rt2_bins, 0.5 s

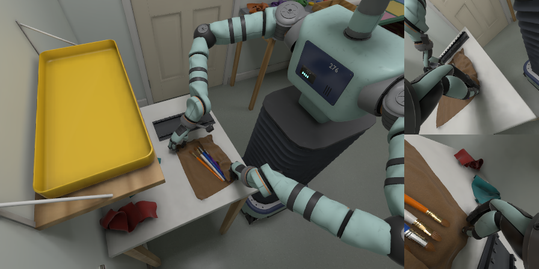R 560 -101 12, 0 0 -100, 98 18 0, 14, tips 13 28 104, 18 53 105, 4 55 105. L 413 104 13, 0 0 -100, -18 98 0, 0, tips 13 -38 104, 19 -43 106, 4 -40 105. Base. Camera 676 337 709, -26 -53 -80, -91 40 3

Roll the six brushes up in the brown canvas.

0 128 128 128 128 128 128 207 128 128 128 128 128 128 128 128 128 128 128 128 128 128 128 255 128 128 128 128 128 128 128 128 128 128 128 128
